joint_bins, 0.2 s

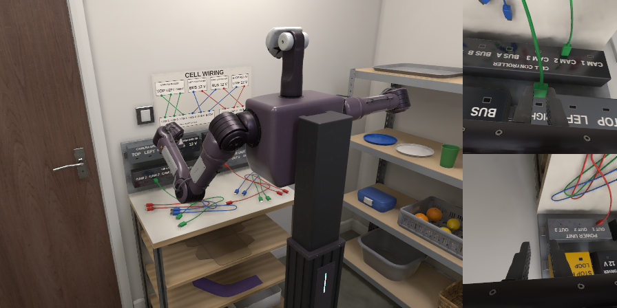R joints 68 102 -92 126 -17 -15 90, 486 -365 212, 75 15 -64, -19 98 1, 26. L joints 28 16 1 94 -61 -71 61, 654 243 216, 65 -1 -76, 2 100 0, 17. Torso joints 786. Base. Camera -782 688 792, 82 -45 -36, -49 -87 -2

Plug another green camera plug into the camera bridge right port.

128 128 128 128 128 128 128 60 130 129 125 125 131 129 127 0 128 128 128 128
